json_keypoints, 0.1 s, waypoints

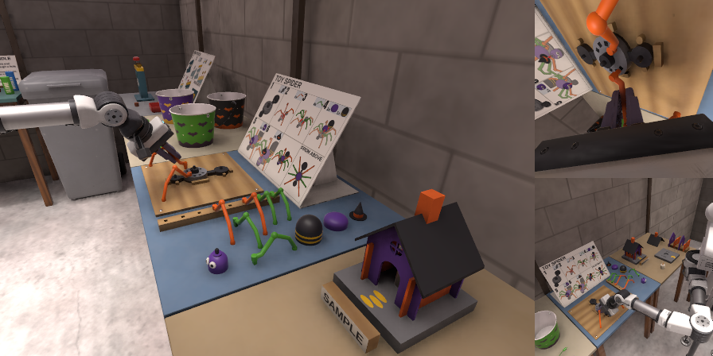R 688 341 68, 66 8 -74, -73 29 -62, 9. Base. Camera 315 -437 414, 62 64 -45, 72 -69 1
{"arm": {"points": [608.8, 331.2, 157.1, 698.7, 336.5, 76.5, 677.9, 344.9, 58.9]}, "base": [0.0, 0.0, 0.000]}

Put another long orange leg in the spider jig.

{"arm": {"points": [609.3, 331.0, 156.8, 696.1, 337.5, 73.5, 681.5, 343.4, 61.2]}, "base": [0.0, -0.4, 0.000]}
